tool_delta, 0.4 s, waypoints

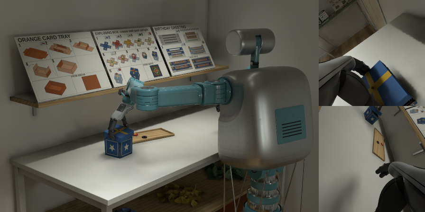R 392 616 2451, 3 98 18, -99 5 -14, 96, tips 15 -27 114, 21 121 115, 4 121 115. L -180 628 2072, 1 98 20, 57 -17 80, 95, tips 15 11 124, 21 -100 125, 4 -100 125. Base. Camera 740, 0 24 97, 100 -1 0

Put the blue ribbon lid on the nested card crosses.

R500500500t499499500i500500500m500500500 L508506504503497500485t500488503i500508502m500505500 B500500500
